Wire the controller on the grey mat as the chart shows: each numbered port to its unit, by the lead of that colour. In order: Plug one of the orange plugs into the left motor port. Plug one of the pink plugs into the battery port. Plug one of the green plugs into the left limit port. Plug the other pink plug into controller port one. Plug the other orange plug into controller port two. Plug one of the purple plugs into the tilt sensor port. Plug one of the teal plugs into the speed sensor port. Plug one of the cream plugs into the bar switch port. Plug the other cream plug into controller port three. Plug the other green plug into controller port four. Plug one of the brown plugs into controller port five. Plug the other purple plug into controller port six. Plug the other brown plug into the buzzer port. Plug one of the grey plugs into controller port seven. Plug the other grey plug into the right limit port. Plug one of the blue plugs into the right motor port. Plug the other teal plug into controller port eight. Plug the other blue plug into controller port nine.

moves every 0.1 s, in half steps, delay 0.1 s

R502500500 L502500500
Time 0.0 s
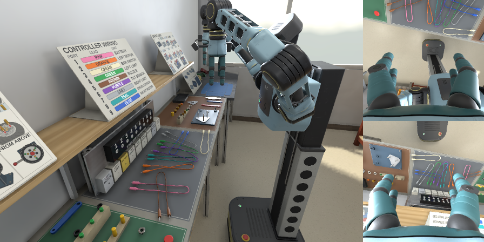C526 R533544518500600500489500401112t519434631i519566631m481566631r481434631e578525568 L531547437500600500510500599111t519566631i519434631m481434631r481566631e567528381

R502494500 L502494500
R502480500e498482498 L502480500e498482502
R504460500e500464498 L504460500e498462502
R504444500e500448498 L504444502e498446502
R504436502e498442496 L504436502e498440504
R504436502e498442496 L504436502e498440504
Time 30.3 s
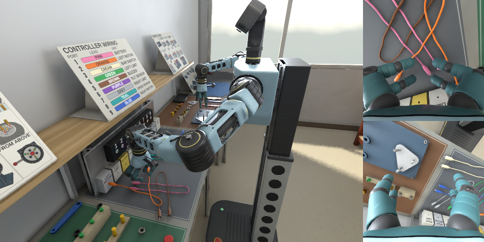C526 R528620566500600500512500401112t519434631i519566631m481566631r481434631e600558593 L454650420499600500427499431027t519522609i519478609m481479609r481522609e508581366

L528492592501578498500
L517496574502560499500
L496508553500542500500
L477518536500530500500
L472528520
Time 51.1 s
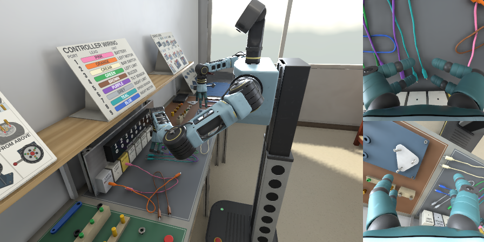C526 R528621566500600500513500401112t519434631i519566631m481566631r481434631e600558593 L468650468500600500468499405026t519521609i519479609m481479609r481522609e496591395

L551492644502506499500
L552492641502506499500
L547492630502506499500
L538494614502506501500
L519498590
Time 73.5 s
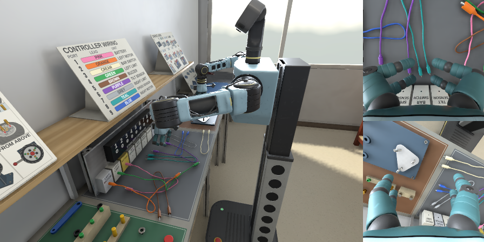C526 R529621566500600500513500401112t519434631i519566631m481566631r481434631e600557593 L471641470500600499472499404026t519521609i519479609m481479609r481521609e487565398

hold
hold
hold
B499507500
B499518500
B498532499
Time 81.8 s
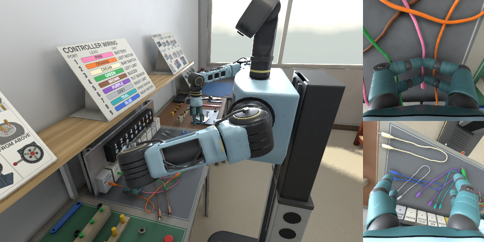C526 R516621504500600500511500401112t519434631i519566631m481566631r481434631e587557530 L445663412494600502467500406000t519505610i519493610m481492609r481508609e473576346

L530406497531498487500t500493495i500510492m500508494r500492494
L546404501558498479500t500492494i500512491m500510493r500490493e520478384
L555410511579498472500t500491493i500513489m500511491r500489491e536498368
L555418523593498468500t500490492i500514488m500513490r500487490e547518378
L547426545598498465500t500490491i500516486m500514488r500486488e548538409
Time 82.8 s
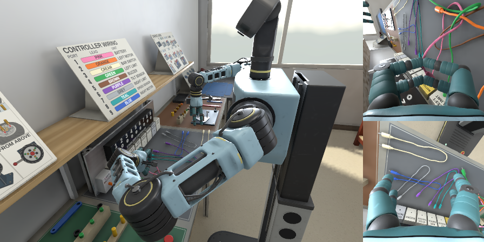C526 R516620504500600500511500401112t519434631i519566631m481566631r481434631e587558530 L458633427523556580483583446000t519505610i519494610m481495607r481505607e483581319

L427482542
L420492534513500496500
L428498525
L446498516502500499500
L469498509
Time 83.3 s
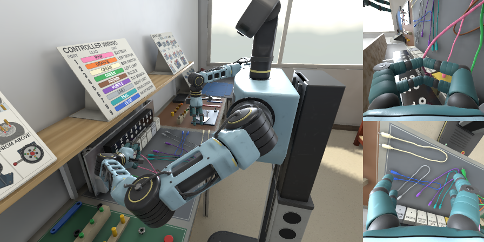C526 R516621504500600500511500401112t519434631i519566631m481566631r481434631e587558530 L444630435526542587488591460000t519505610i519494610m481495607r481505607e481589331

hold
hold
hold
hold
hold
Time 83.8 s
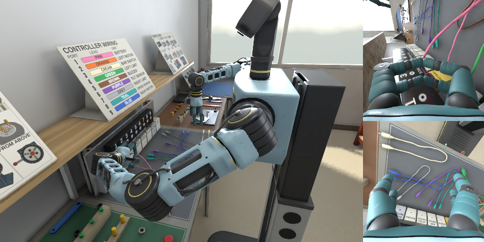C526 R516620504500600500511500401112t519434631i519566631m481566631r481434631e588557530 L441630436525542587488591460000t519505610i519494610m481495607r481505607e480589335

hold
L516502497e500494492
L534506496496500501500
L556512500474502510500
L571518506447504518500
L564524521424508531500
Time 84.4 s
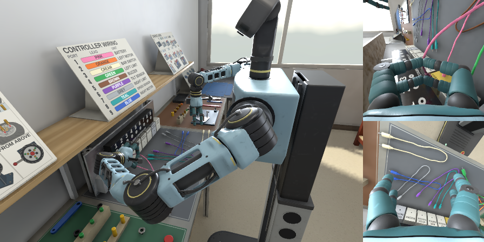C526 R516621504500600500511500401112t519434631i519566631m481566631r481434631e587557530 L445631436525545586487589457000t519505610i519494610m481495607r481505607e480588332

L549532533408514540500
L530542545399522547500e452396648
L516548554396528550500e473412698
L507552560399532547500e507442734
L504552563409532539500
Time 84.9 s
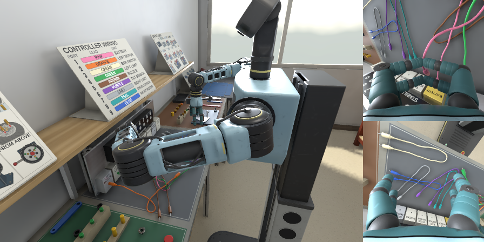C526 R516621504500600500511500401112t519434631i519566631m481566631r481434631e587557531 L455640442515589542462545419000t519505610i519494610m481495607r481505607e472570349

L496552556435524528500
L490552543
L494552521
L502552506497502503500
L513552494
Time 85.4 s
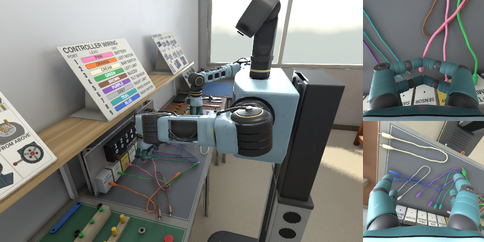C526 R516621504500600500511500401112t519434631i519566631m481566631r481434631e587557531 L453651451500600500445501416000t519505610i519494610m481495607r481505607e481571384

L518548490
L521542492
L518538490
L512524492
L508514493
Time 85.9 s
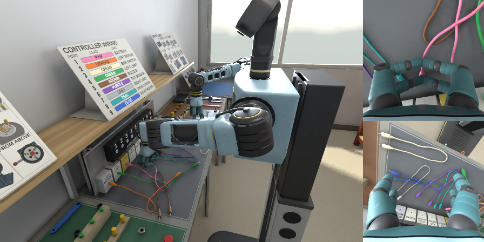C526 R516621504500600500511500401112t519434631i519566631m481566631r481434631e587557531 L455660451500600500445500416000t519505610i519494610m481495607r481505607e483576385

hold
hold
hold
Lm500512489
L503496495t500495494i500510490m500506494r500494494
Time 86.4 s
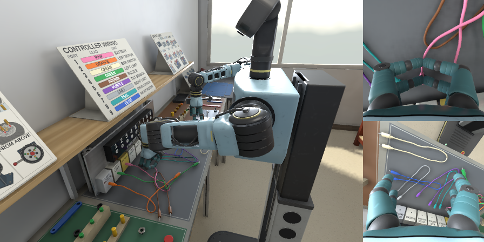C526 R516621504500600500511500401112t519434631i519566631m481566631r481434631e587557531 L456662450500600500445500416000t519505610i519494610m481495607r481505607e483577384

Lt500507498i500496496m500494499r500506499
L501494496t500512499i500486499m500485502r500515502
L501480498t500515500i500484500m500485502r500515502
L501464498t500511501i500488502
L501452498e485468492
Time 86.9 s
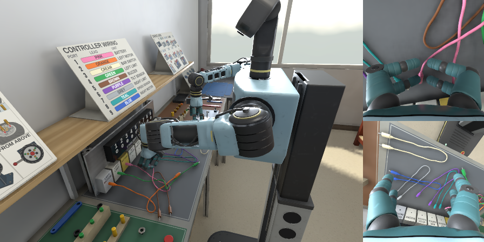C526 R516621504500600500511500401112t519434631i519566631m481566631r481434631e587557531 L456661450500600500445500416015t519516608i519484608m481484608r481516608e482577384

L503450497
L503462497
hold
hold
hold
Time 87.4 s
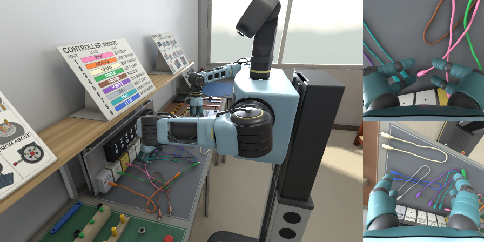C526 R516621504500600500511500401112t519434631i519566631m481566631r481434631e587558530 L456654450500600500445500416026t519521609i519479609m481479609r481521609e479571382

hold
hold
hold
Rt500512500i500488500m500488500r500512500 L509490495
R501500496 L519482492
R492504486500504500500t500511500i500489500m500489500r500511500 L539474482
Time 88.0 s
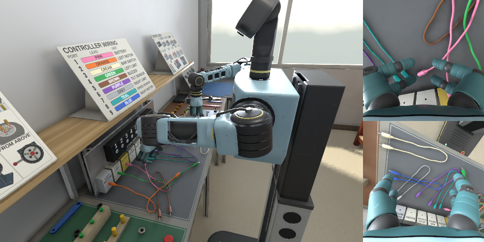C526 R516621504500600500511500401111t519437632i519564631m481564631r481436631e587558530 L456653450500600500445500416026t519521609i519479609m481479609r481521609e479571381

R481510472500510500500t500511499i500490499m500490499r500510499 L552470470500502500500
R460520449500520500500t500511498i500489500m500489500r500511500 L549468448
R442530430500532500500t500511493i500489495m500489495r500511495 L538468424
R424542406500548500500t500515484i500488488m500488488r500512488 L523468395499502498500e469454401
R411548389500562500500t500515483i500483482m500483482r500517482 L515466373499504498500
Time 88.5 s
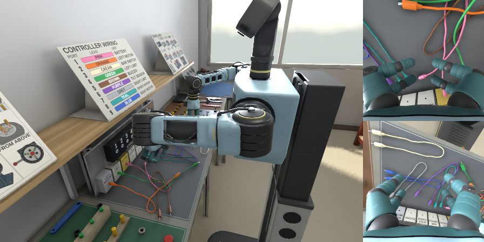C526 R511623498500600500502500400073t519457629i519546631m481545631r481454631e579565531 L464648443499600501444500417026t519521609i519479609m481479609r481521609e474565372

R402552379502574501500t500512486i500486484m500486484r500514484 L512462359
R398554374502582501500t500509492i500489488m500489488r500511488 L512462350499504498500
R396554372502588501500t500508496i500491493m500491493r500509493 L512460349498504499500
R394554373501592502500t500503498i500493496m500493496r500507496 L512460349498504499500e519462359
R392552374501592504500t500503499i500497498m500497498r500503498e377564395 L512460349497506497500
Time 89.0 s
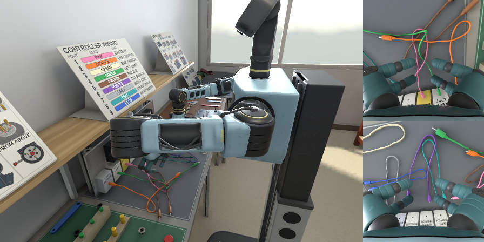C526 R491634476501600500454501411034t519476610i519526611m481526611r481474611e551585522 L466640417499600501442501418026t519521609i519479609m481479609r481521609e471556345

R393552377501590504500i500497499m500497499r500503499e389550387 L512462349
R395552383501582504500t500502499i500497498m500497498r500503498 L512462349497504497500
R398550395501574504500t500500501i500499500m500499500r500501500 L512462349498504499500
R398544422501564504500 L512460349498504499500
R398538451501552504500t500500501i500500501r500500501 L512460350498504499500
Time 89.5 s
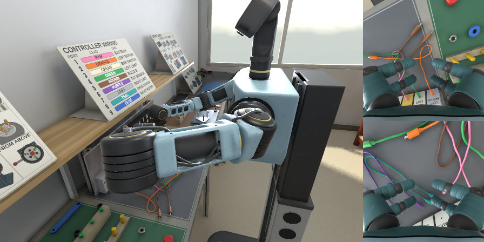C526 R469645452502600500412502452026t519479609i519521608m481521608r481479608e528596500 L468633387499600501440501420026t519521609i519479609m481479609r481521609e480551315

R404530485499538504500 L513462354498504499500
R416526506499524504500 L513464361498504499500
R440526516 L511468374
R464528513 L510472393
R484522509 L509478418
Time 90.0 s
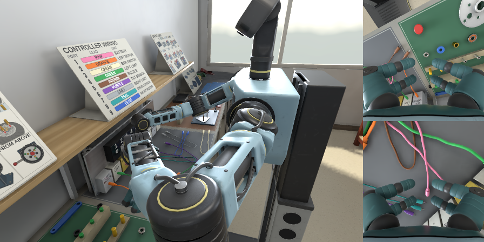C526 R451652446502600500403502477026t519479610i519521609m481521609r481479609e517594483 L470625358500600502438501422026t519521609i519479609m481479609r481521609e505556291

L505484440
L504490465
hold
L503498495498502501500
hold
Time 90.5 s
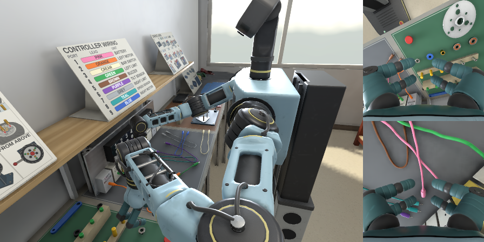C526 R449654447501600500403501477026t519479610i519521609m481521609r481479609e517594481 L471622346500600501437501422026t519521609i519479609m481479609r481521609e517561285

hold
L502498499
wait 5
R503498503 L503498503
L504498505
hold
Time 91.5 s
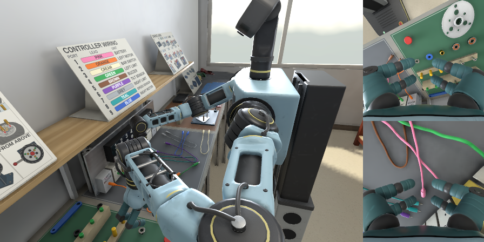C526 R449655447500600500403500477026t519479610i519521609m481521609r481479609e517594482 L470622346500600501437500423026t519521609i519479609m481479609r481521609e517561285

hold
hold
hold
R502512501494500508500t500506500i500495500m500495500r500505500
R503524503486498517500
R506538505478498525500t500506500i500495500m500495500r500505500
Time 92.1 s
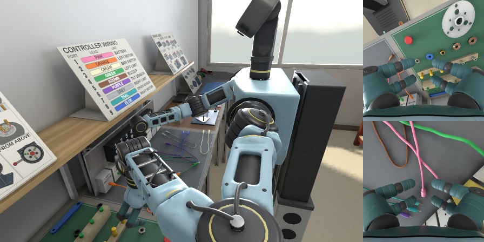C526 R449655448500600500403500477024t519480610i519520609m481521609r481480609e517594482 L470622346500600501437500423026t519521609i519479609m481479609r481521609e517561285

R504542505472500531500t500504500i500495500m500495500r500505500
R503542503473502529500t500502499i500498499m500498499r500502499
R502538501476502526500t500504497i500494497m500494497r500506497
R502526499t500501500i500499500m500498500r500501500
Ri500499501r500501501
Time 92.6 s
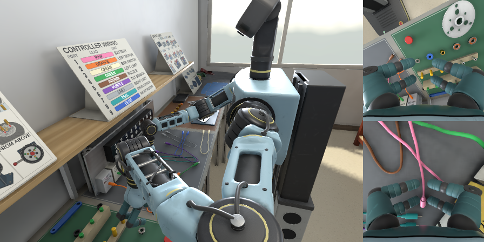C526 R448663448482597484404479479010t519487608i519514608m481514608r481486608e527602490 L471622346500600501437500423026t519521609i519479609m481479609r481521609e517561285

Rt500499501
hold
hold
Rt500505500i500495500m500495500r500505500
hold
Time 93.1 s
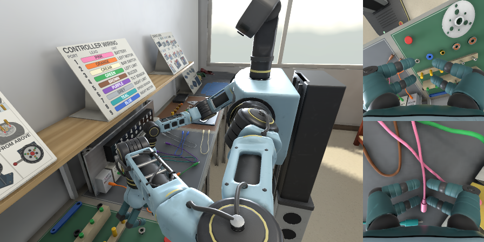C526 R448664447479596481405475480009t519487609i519513609m481513609r481487609e529603491 L470622346500600501437500423026t519521609i519479609m481479609r481521609e517561285

Rt500505500i500495500m500495500r500505500
Rt500505500i500495500m500501500r500500499
Rt500505500i500495500
Rt500502498i500496497m500496497r500504497
Rt500506494i500490491m500488493r500511493
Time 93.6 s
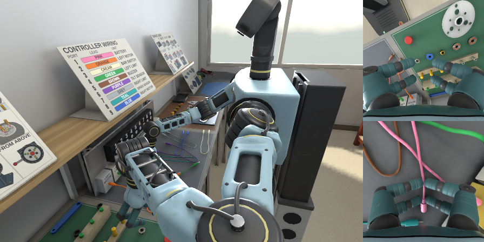C526 R448665447479596481405475480000t519492611i519509611m481511610r481490610e529603491 L470622346500600501437500423026t519521609i519479609m481479609r481521609e517561285

Rt500510490i500484485m500483488r500516488
Rt500511490i500483485m500483487r500517487
hold
hold
R502484501
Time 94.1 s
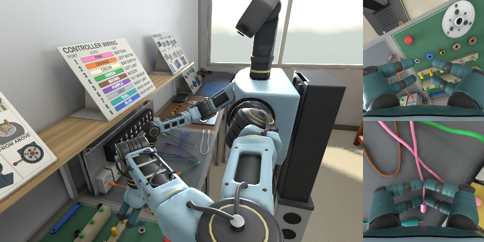C526 R448664447479596481405475480000t519493609i519507609m481509609r481492609e529603491 L471622346500600501437500423026t519521609i519479609m481479609r481521609e517561285

R502466501
R510436499499490502500i500485487
R521414494495478506500e505478538
R543404483484460515500
R560406476470444526500
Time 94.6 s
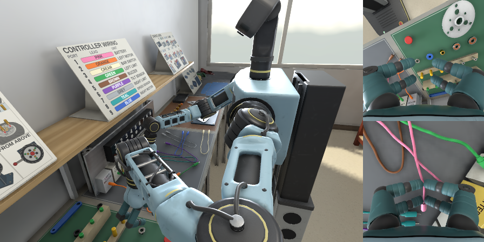C526 R449657447478595480406474476000t519493609i519507609m481509609r481492609e529601494 L470622346500600501437500423026t519521609i519479609m481479609r481521609e517561285

R566418464459434537500
R559426453453430547500
R537436441450430557500
R515444431450434563500
R491452426451442569500
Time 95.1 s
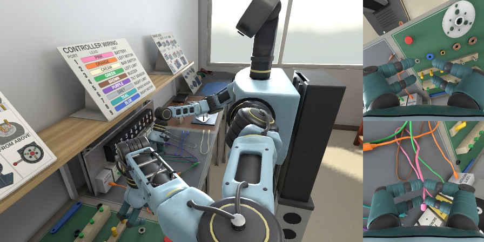C526 R460640439471580447433444452000t519493609i519507608m481509609r481492609e542602506 L471622346500600501437500423026t519521609i519479609m481479609r481521609e517561285

R473458429456450569500
R451466446464462561500
R433472465472472548500t500509493
R416482490484484530500
R408490506492492515500
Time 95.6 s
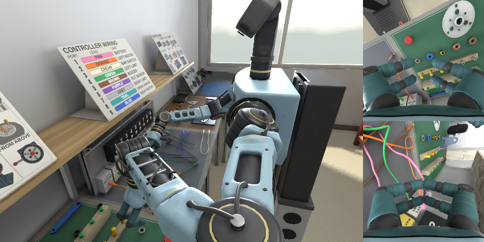C526 R453631426467548418481412456000t519494608i519506608m481508609r481493609e542608500 L471622346500600500437500423026t519521609i519479609m481479609r481521609e517561285

R419494516
R438496516499498502500
R464496511
hold
hold
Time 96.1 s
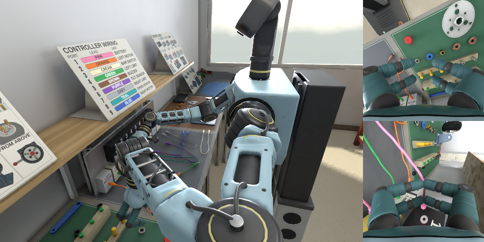C526 R438630427468542415488409459000t519494608i519506608m481508609r481493609e531605491 L470622346500600500437500423026t519521609i519479609m481479609r481521609e517561285

R502498501500502500500
hold
R502500501
hold
hold
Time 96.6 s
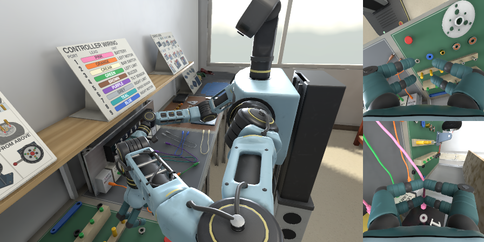C526 R438630427468542415488409459000t519494608i519506608m481508609r481493609e531605491 L471622346500600501437500423026t519521609i519479609m481479609r481521609e517561285

hold
R502498501
R502496506501502502500
R501494510501504502500
R500494515501506502500
R500492515501506502500
R500492515501506504500
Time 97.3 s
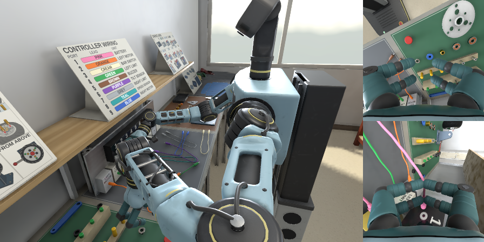C526 R437630428466542416488409459000t519494608i519506608m481508609r481493609e531605492 L470622346500600501437500423026t519521609i519479609m481479609r481521609e517561285

R500492515501506504500
R497496511
R493498506m500485486
R490500501
R489500499
